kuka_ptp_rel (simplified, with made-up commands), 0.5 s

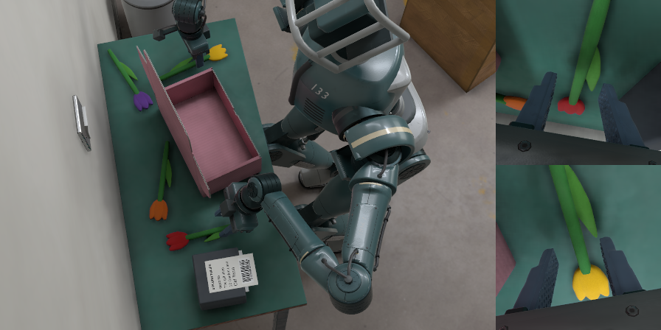R joints 90 75 -93 132 -91 88 -132, 330 -285 41, -1 0 -100, 15 -99 0, 44. L joints 102 60 -112 138 -125 70 -100, 404 197 45, 50 -5 -87, 10 99 0, 44. Torso joints 246. Base. Camera 489 728 1648, -11 -38 -92, -95 31 -2

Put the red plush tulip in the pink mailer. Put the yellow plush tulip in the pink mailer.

R: PTP_REL {A1 -0.91, A2 -0.25, A3 -0.44, A4 -0.47, A5 -1.01, A6 -0.84, A7 -0.42}
L: PTP_REL {A1 -1.15, A2 -0.51, A3 -0.37, A4 -0.72, A5 -1.43, A6 -0.10, A7 1.24}
